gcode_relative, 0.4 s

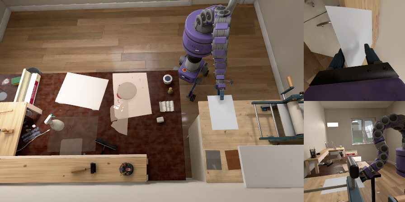R 491 403 147, 75 46 -48, 41 24 88, 60. Base. Camera 1257 232 1600, -30 -20 -93, -50 87 -3

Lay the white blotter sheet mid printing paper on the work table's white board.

G91 G1 X0.3 Y0.3 Z2.8 A0.3 B-0.2 C0.0 S16.6
